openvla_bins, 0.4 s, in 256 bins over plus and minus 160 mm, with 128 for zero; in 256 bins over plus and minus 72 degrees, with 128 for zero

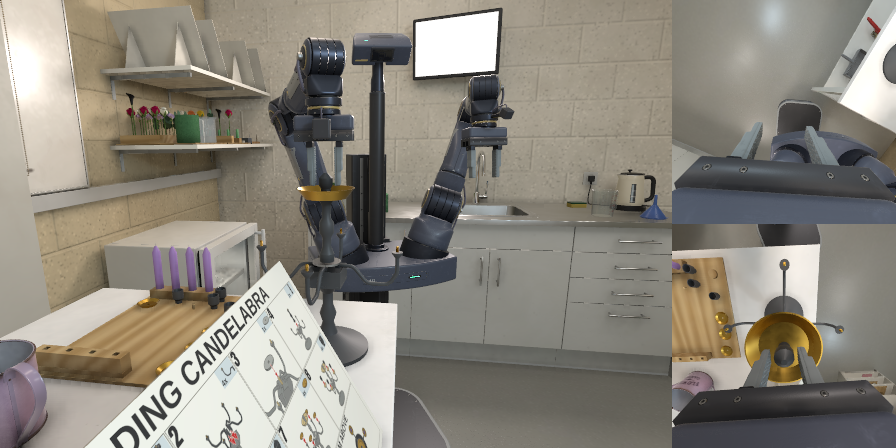R -21 -88 773, 2 98 20, 99 1 -12, 38. L 402 -138 1069, 4 100 9, -98 5 -21, 60. Base. Camera 1330, -1 -98 -20

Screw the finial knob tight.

128 128 129 128 128 128 43 128 128 128 128 128 128 139 128 128 128
